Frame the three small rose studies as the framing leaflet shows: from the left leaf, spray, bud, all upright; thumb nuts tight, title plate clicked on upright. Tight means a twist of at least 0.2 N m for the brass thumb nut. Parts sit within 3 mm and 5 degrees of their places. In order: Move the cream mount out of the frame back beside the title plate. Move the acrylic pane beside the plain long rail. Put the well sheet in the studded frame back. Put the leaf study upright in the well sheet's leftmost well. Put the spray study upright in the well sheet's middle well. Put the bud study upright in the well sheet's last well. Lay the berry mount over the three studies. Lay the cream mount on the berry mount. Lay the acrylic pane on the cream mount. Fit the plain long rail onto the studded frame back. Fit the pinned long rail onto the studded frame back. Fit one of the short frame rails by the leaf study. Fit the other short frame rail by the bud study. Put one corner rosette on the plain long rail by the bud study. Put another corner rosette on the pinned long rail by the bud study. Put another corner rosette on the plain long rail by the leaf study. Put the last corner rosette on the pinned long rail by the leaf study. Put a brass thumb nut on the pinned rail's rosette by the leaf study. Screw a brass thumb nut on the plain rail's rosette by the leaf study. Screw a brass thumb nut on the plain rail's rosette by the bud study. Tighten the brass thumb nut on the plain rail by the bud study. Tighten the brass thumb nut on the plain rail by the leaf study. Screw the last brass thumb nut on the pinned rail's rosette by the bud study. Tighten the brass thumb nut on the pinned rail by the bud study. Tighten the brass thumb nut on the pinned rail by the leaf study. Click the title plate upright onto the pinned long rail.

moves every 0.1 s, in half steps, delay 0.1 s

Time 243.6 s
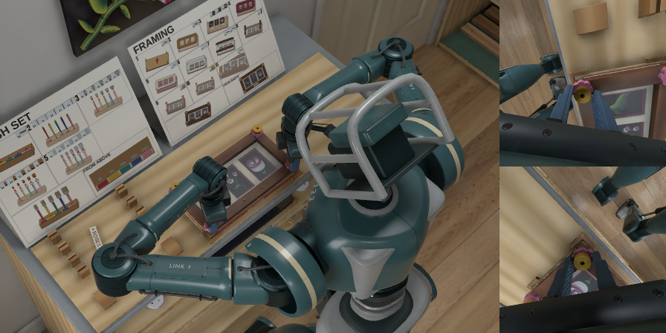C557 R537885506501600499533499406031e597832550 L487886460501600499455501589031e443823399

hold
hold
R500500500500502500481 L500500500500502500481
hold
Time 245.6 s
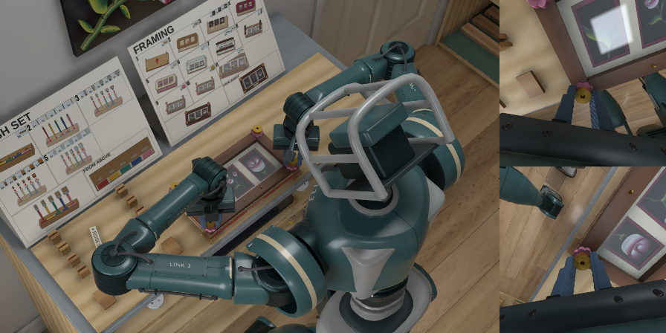C557 R537885506500600498403500523023e599836549 L487886460500600499600500493023e443821399

R497500497500606500500 L503500503501606499500
R497500497500608500500e500504500 L503500503500606497500e500494500
R496500499499608501500 L503500503500606497500
R496500499499608501500 L503500503501608499500
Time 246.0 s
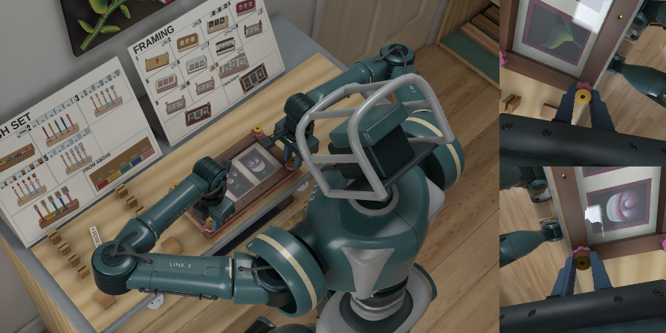C557 R537885506499600498448501585024e599838549 L487886460500600499566499425023e443820399

R500500500500608500500 L501500501501608499500
R500500500500608500500 L501500501500606497500e501496501
R500500500499608499500e499506499 L501500501500606497500
R501500499499608499500 L501500501501608499500
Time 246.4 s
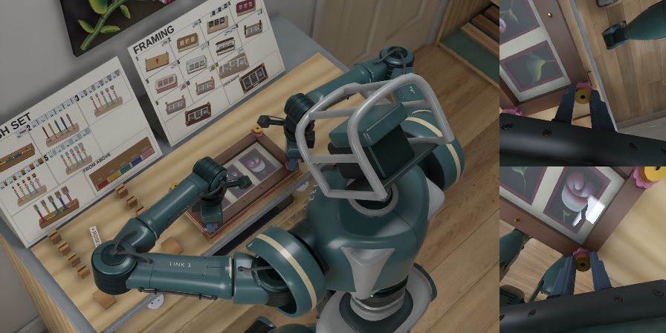C557 R537885506498600499524501597023e599840549 L487886460501600499495499400023e443820399

R501500499500608500500 L501500501501608499500
R500500497500608500500 L501500501501608499500
R499500499499608499500 L501500501501608499500
R499500499499608499500 L503500503501608499500e500492503
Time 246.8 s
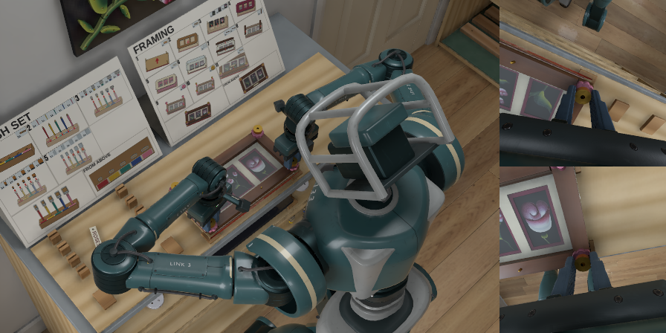C557 R537886506499600500585501552023e598842548 L487886460501600499426500432024e443820399

R497500497500610500500 L503500503501608499500
R497500497500610500500 L503500503501608499500
R497500497499602501500 L503500500501602499500
R497500500499566501500 L503500500500566500500
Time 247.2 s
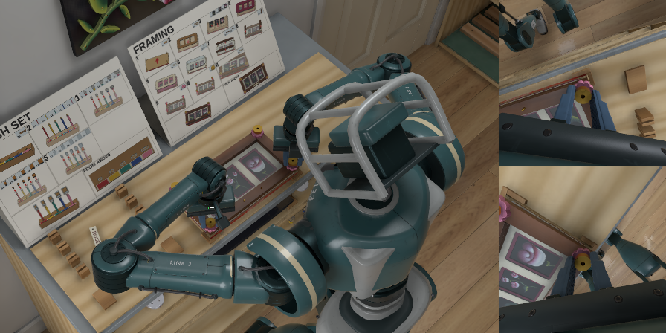C557 R537886506501600500597499477025e598845547 L487886460501600499400501503025e443819399

R497500500500526500500
hold
hold
R497500500501530501500e497494503 L503500500501530499500
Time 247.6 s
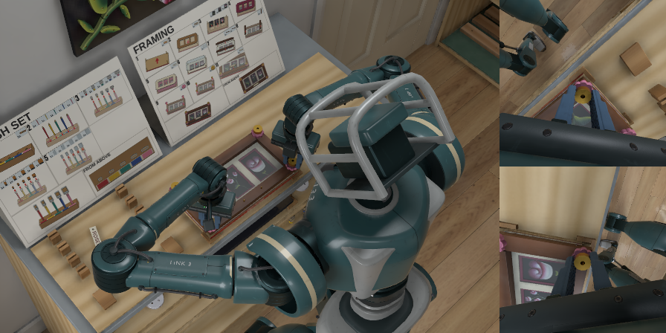C557 R537886506501600500591499458024e598846547 L487886460500600499402501522023e443819399

R497500500500554500500 L503500500501556499500
R497500503500540500500 L503500500499544499500
R497500503500516500500
L501500501500504500500
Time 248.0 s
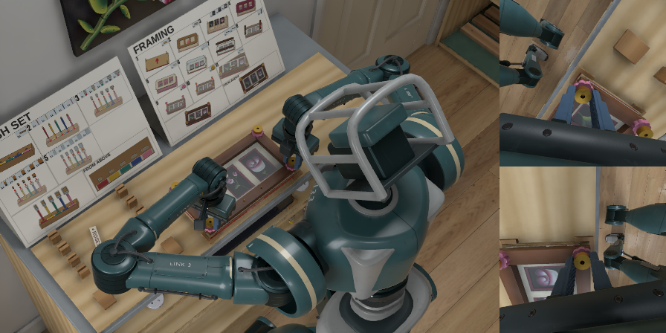C557 R537886505501600500578499438023e597846547 L487886460501600499411501546024e443820399

Le500494500
hold
hold
R499500501501502501511 L501500501500500500511
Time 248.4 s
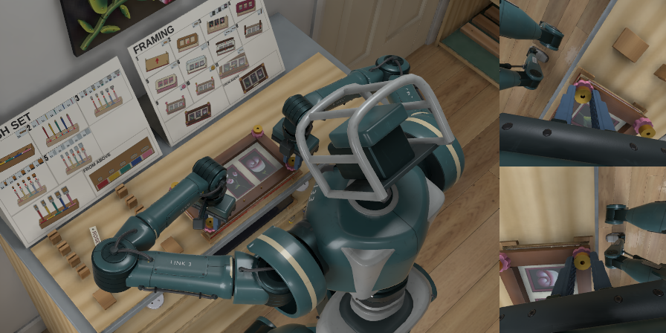C557 R537886505501600500578499437023e597846547 L487886460501600499412501547024e444819400

hold
R499500501500502500500
hold
hold
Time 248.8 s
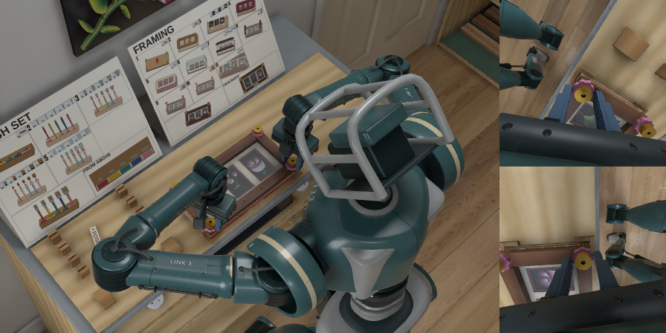C557 R537886506501600500577499436034e597846547 L487886460501600499412501547035e444819400

hold
R501496501 L499496499500498500540
R503472506500492500500 L489470498500488500540
R505450510500478500500e503450514 L473448497500472500540
R506456514500450500500e508448512 L445460496500444500540
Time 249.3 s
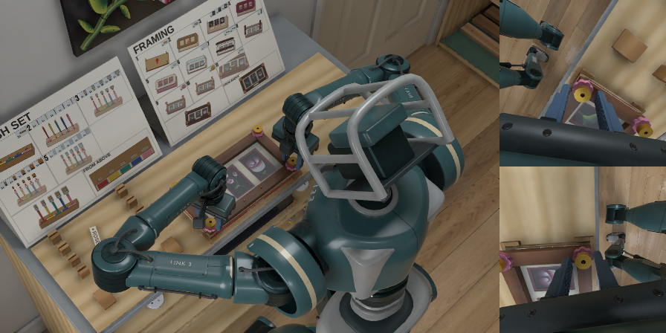C557 R537882506500600500580499440034e597841548 L485882460501600499409501541049e444816397

R506478517500422500500e517472508 L419486491500418500533
R507492522500410500500 L406498490500404500500
R508494524500408500500 L405500492500402500500
R510494525499408501500 L406500493499404501500
